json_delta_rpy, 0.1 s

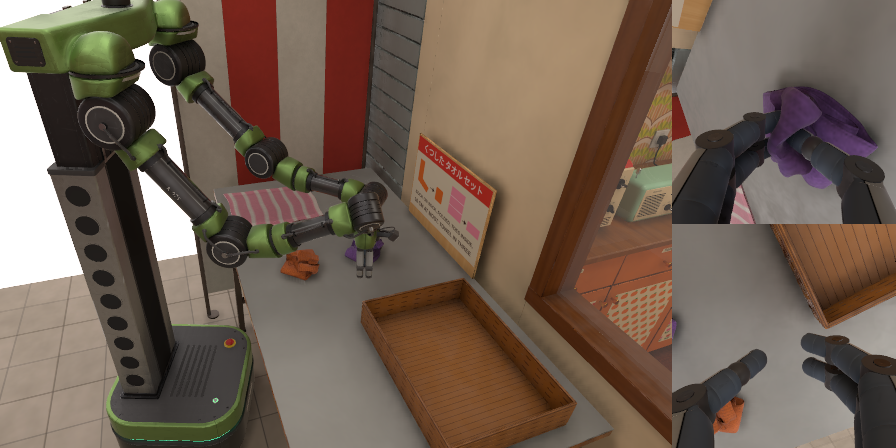R 636 -194 933, 5 1 -100, -6 -100 -1, 29, tips 0 -23 145, 12 23 146, -12 23 146. L 679 49 852, 16 65 -74, -17 -72 -67, 0, tips 0 9 144, 12 -6 147, -12 -6 147. Base. Camera 531 -1168 1713, 2 83 -55, 100 0 4

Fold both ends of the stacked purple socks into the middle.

{}
